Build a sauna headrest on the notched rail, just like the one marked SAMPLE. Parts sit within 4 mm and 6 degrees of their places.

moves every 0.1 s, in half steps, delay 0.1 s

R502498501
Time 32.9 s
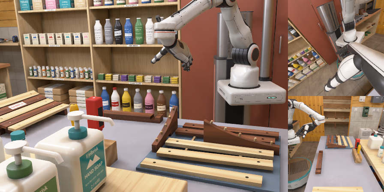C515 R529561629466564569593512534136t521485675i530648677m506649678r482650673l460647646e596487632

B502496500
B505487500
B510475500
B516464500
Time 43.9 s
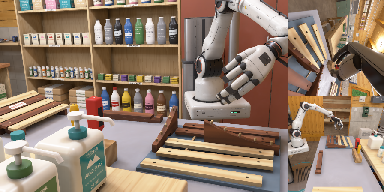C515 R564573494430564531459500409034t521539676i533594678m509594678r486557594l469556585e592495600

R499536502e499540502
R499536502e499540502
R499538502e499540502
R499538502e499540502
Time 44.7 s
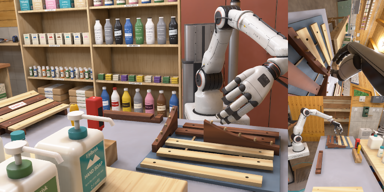C515 R564588494430564531459500409034t521539676i533594678m509594678r486557594l469556585e592513600

hold
hold
hold
hold
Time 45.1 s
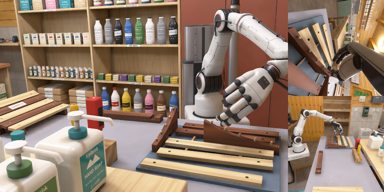C515 R564589494430564531459500409034t521539676i533594678m509594678r486557594l469556585e592514600

hold
R498506516500498500500
R499516529
R500528530
R500540520
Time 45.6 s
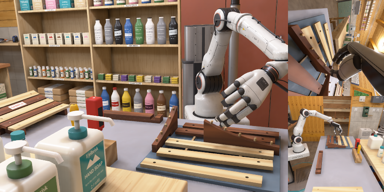C515 R564593498430564531460500408034t521539676i533594678m509594678r486557594l469556585e592512603

R500544510
R499544504501500498500
R498538503
R498526503
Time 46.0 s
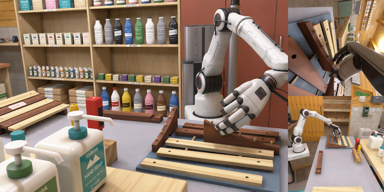C515 R564602499430564531460501408034t521539676i533594678m509594678r486557594l469556585e593513601

R499512502
hold
hold
Rt500502500i500498500m500497500
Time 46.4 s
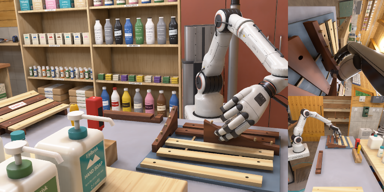C515 R564604499430564531460500408034t521539676i533594678m509594678r486557594l469556585e593514600

Rt500505500i500496500m500495500
Ri500495500m500495500
Rt500504500i500495500m500494500
Rt500503500i500495500m500495500
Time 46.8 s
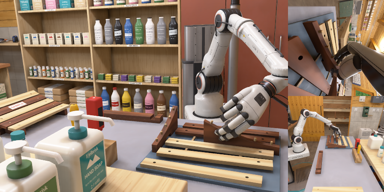C515 R564604499430564531460500408023t521544676i533588678m509587678r486557594l469556585e593514600

Rt500504500i500495500m500494500
Rt500504500i500495500m500494500
Rt500499500i500495500m500500499
Rt500506498i500498499m500497498r500500499l501500499
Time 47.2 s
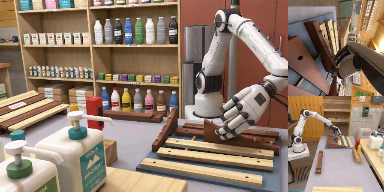C515 R564604499430564531460500408018t521544677i534583679m509584678r486557594l469556585e593514600

Rt501518495i499494497m499492496r500500496l501500496
Rt503528491i498490496m499487495
Rt503529490i498488496m499486494r500500496l501501496
Ri497487496r500500496l501501496
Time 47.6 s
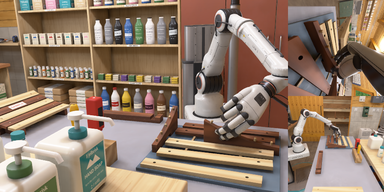C515 R564604499430564531460500408014t522548676i534583678m509583678r486557589l470556581e593514600

Rr500500496
Ri498487495m499486494r500501496l500501497
Rr500501496l500501497
hold
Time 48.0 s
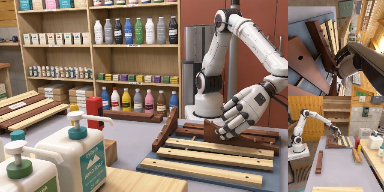C515 R564604499430564531460500408014t522547676i534583678m508582678r486558584l470558576e593514600

R498496503r499501496l500501497
R493478502497500500500
R483458503496498499500
R459440505493490500500r500502499l500501499
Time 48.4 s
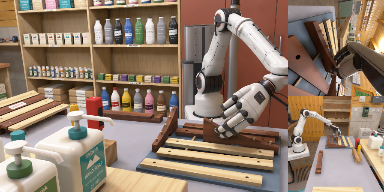C515 R562600499430565529461499408014t522547676i534583678m508582678r486558581l469559573e592512603

R438436507493482500500
R431440506492474501500
R435452507493468502500r499502499
R443462510495464504500
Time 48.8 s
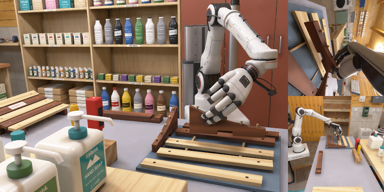C515 R548588499425565512479494403014t522547676i534583678m508582678r486560580l469560573e584506619

R446464512495464504500
R444464516494464505500
R438462517494464505500
R434462519494464505500
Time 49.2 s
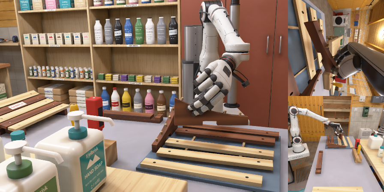C515 R535580501422562489506490401014t522547676i534583678m508582678r485561579l469560572e581503637

R431460523494464505500
R430462528495466506500
R426464533498468509500
R430472538501470508500
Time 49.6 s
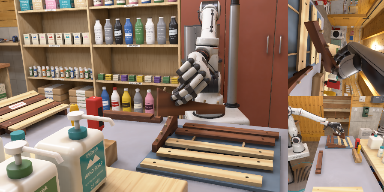C515 R520572505424556467533489406014t522547676i534583678m508582678r485561579l469560572e584504651

R432476545503472510500
R440486555506472509500
R444496566511472508500
R457508572515472506500
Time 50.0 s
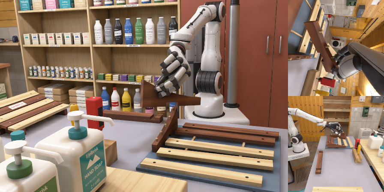C515 R506568518431553451557497418014t522547676i534583678m508582678r485561579l469560572e590504654

R469516576516470505500
R481524573519470501500
R489528569522470501500
R494530562523470499500
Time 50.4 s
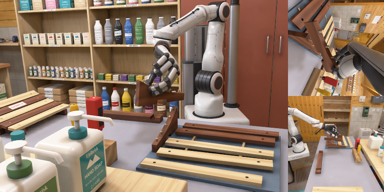C515 R503573534443558442575508434014t522547676i534583678m508582678r485561579l469560572e593504651

R496530559521470498500
R497528555521470495500
R496528552521470495500
R496532556522470494500
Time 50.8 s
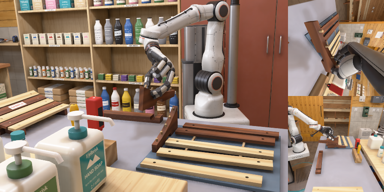C515 R503579546458567439588514455014t522547676i534583678m508582678r485561579l469560572e589503645

R496536559522472491500
R497546565519478487500
R497554565518486486500
R498552546513494489500
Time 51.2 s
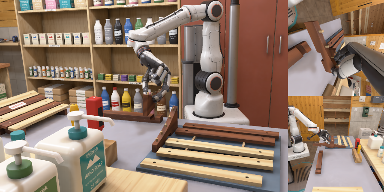C515 R504589559472576442595511470014t522547676i534583678m508582678r485561579l469560572e580503641

R502540524
R502522507
hold
R501500498
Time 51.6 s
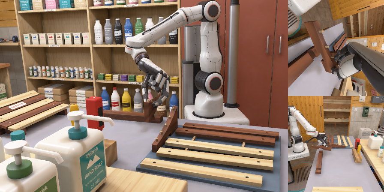C515 R504595563474578443595510471014t522547676i534583678m508582678r485561579l469560572e578503640

hold
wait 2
R503500500
R504500498
hold
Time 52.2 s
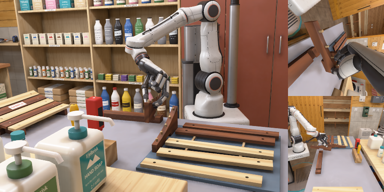C515 R504595562474579444595510470014t522547676i534583678m508582678r485561579l469560572e578503640

hold
R500498500
hold
R493504502
R480512510502500501500
R476520512
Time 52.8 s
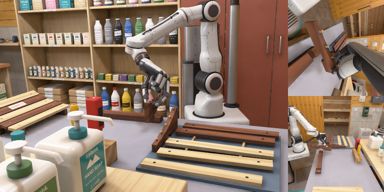C515 R503596563474579444595510470014t522547676i534583678m508582678r485561579l469560572e576503639

R483526510502500501500
R492526504
R499520502
R502514501
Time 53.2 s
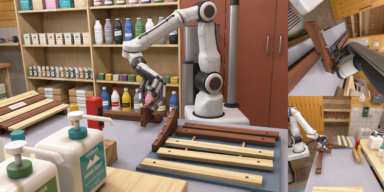C515 R500601564474579444595511471014t522547676i534583678m508582678r485561579l469560572e573503638

R502512501
R502508504
R504502508
R506498512498500503500
